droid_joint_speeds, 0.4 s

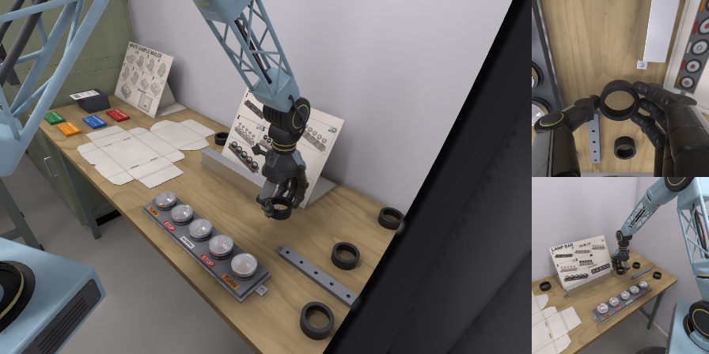R joints 39 33 8 111 -7 35 -1, 585 -337 940, 3 -1 -100, 90 -43 3, 64, tips 0 -45 175, 30 28 178, 0 42 178, -30 30 178. Torso joints 529. Camera -55 -470 1487, 79 22 -58, 30 -95 4

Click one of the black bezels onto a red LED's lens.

[-0.30, -0.24, -0.01, 0.35, 0.02, -0.12, 0.30, 0.68, 0.000, 0.000, 0.000, 0.000, 0.000, 0.000, 0.000, 0.000, 0.000, 0.000, 0.000, 0.000, 0.000]
